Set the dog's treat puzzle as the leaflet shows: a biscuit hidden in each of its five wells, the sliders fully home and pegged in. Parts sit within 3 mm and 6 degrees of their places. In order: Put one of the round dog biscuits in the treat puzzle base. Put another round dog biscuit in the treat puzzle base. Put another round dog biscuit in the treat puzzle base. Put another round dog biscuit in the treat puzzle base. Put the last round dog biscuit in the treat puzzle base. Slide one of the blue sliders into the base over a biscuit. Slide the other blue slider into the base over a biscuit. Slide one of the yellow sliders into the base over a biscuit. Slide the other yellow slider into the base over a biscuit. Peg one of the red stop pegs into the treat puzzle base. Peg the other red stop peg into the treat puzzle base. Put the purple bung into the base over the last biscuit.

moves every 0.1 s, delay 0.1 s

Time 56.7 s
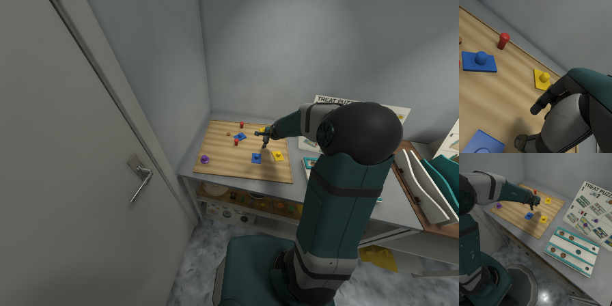C550 R544647395487599502517500599021t515522624i516572625m506543574e549541295

R449500535500486496500
R449500535501486496500
R450500535501486496500
R451501534501487496500
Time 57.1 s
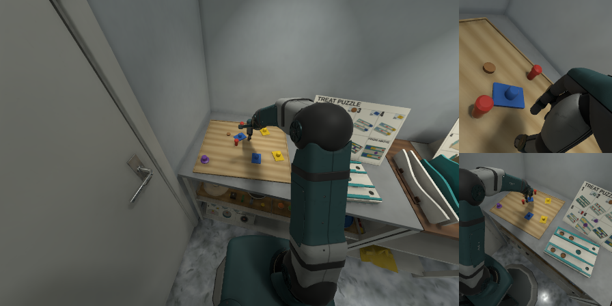C550 R524647409493600499496501600021t515522624i516572625m506543574e542548306

R453501533501488497500
R459501529502490497500
R468501523502492498500
R478500515501495499500
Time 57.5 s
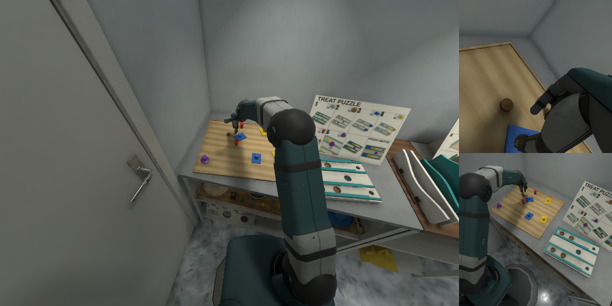C550 R506647422499600499479501598021t515522624i516572625m506543574e535558316

hold
R497500501501499500500
hold
R499500500
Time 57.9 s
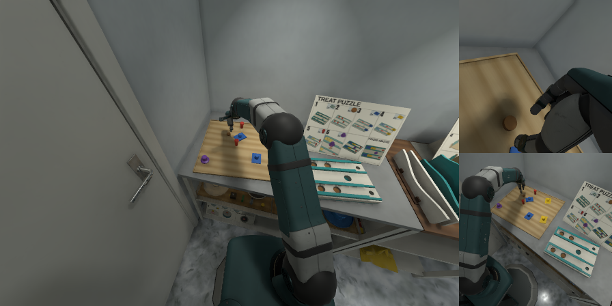C550 R501647426500600500475500597021t515522624i516572625m506543574e532562319

R498506503t500497500i500502500
R497515507
R496525511
R495532512
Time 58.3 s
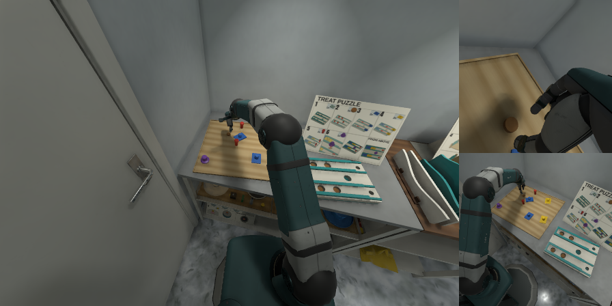C550 R500650427500600500475500597023t515520624i516573625m506543574e532564321

R496532510500500500500
R498526506
R499517502
hold
